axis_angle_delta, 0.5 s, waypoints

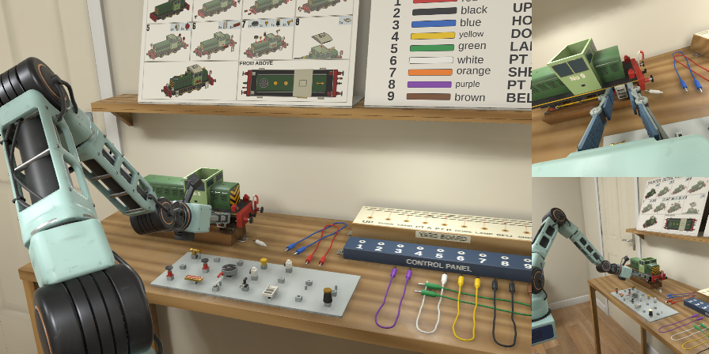R 696 196 890, 93 1 -38, 0 -100 -1, 31. Base. Camera -379 -390 1376, 88 37 -31, 37 -93 -5

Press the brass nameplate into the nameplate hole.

position: -2.3 -0.1 0.0; rotation: -0.04 1.00 0.00 3.8
